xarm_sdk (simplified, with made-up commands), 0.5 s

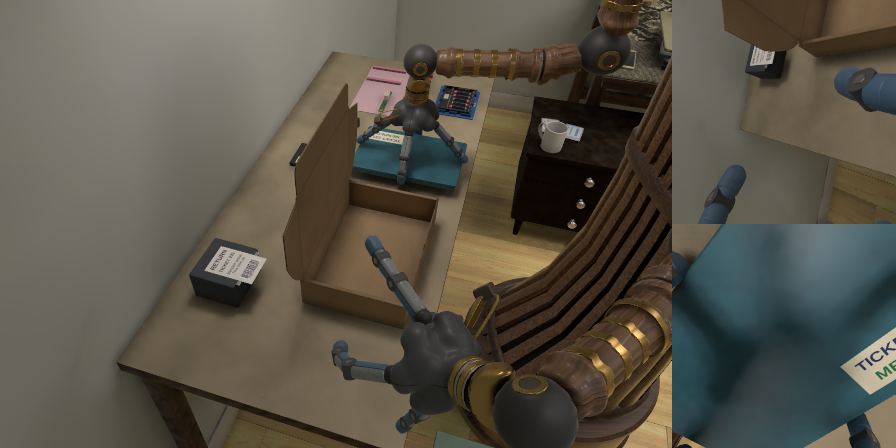R 487 -276 843, 0 0 -100, -32 -95 0, 194, tips 0 -107 178, 146 0 157, 0 107 178, -146 0 157. L 628 477 1098, 47 -71 -53, -87 -47 -14, 115, tips 0 68 179, 140 0 163, 0 -67 179, -146 0 157. Base. Camera 692 925 1776, 0 -71 -71, -100 1 -1
right.set_servo_cartesian([487.5, -276.4, 843.0, 179.9, -0.1, -18.9])
right.set_gripper_position(843)
right.move_thumb(0.0, -106.9, 178.5)
right.move_index(146.4, 0.0, 157.1)
right.move_middle(0.0, 106.6, 178.4)
right.move_ring(-146.4, 0.0, 157.1)
left.set_servo_cartesian([628.5, 477.5, 1097.9, -165.0, -57.0, -74.1])
left.set_gripper_position(499)
left.move_thumb(0.0, 67.6, 178.9)
left.move_index(140.1, 0.0, 162.7)
left.move_middle(0.0, -66.8, 178.5)
left.move_ring(-146.3, 0.0, 157.1)
base.move(0.0, 0.0, 0.0)

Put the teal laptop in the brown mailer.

right.set_servo_cartesian([487.0, -276.3, 845.4, 179.9, -0.2, -18.9])
right.set_gripper_position(758)
right.move_thumb(0.0, -70.8, 183.6)
right.move_index(134.4, 0.0, 166.8)
right.move_middle(-0.1, 52.7, 183.0)
right.move_ring(-134.4, 0.0, 166.7)
left.set_servo_cartesian([628.3, 477.4, 1098.0, -164.8, -57.0, -74.2])
left.set_gripper_position(501)
left.move_thumb(0.0, 66.8, 178.6)
left.move_index(145.7, 0.0, 157.0)
left.move_middle(0.0, -67.2, 178.6)
left.move_ring(-146.4, 0.0, 157.0)
base.move(-0.1, 0.0, 0.0)
